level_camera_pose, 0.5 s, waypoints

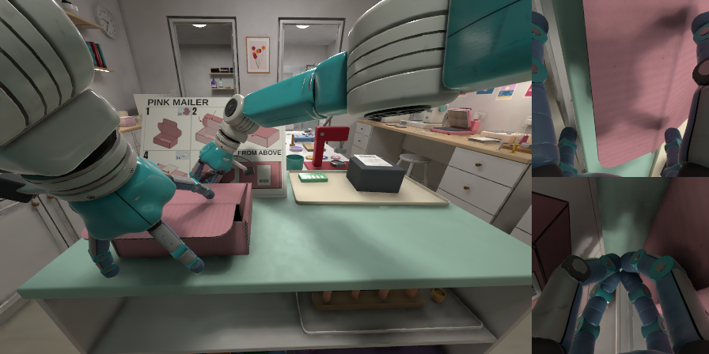R -174 211 415, -58 82 -4, -53 -41 -75, 3, tips 0 -8 123, 9 0 124, 0 9 124, -8 0 124. L -140 165 198, -3 87 50, -74 -35 57, 126, tips 0 72 124, 73 0 123, 0 -72 123, -73 0 123. Base. Head -14 24. Camera 265, 0 41 91, 100 0 0
R457553354442582496447459425003t500500500i500500500m500500500r500500500 L465541300497587550426465557126t500500500i500500500m500500500r500500500 B500500500 E500500

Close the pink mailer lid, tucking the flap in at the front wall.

R457553354442582496447459425001t500499498i497500496m500498497r505500496 L464538310499588547428466561126
